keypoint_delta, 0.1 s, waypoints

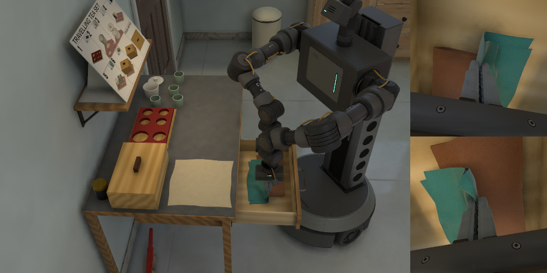R 196 1383 1310, 0 100 0, 100 0 -10, 2. L 182 1383 1151, 0 100 0, -100 0 9, 2. Base. Camera 2083, -4 68 73, 100 6 0

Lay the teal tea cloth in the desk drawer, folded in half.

R518516498495500501504500500 L518515498495501499504501502 B500500500
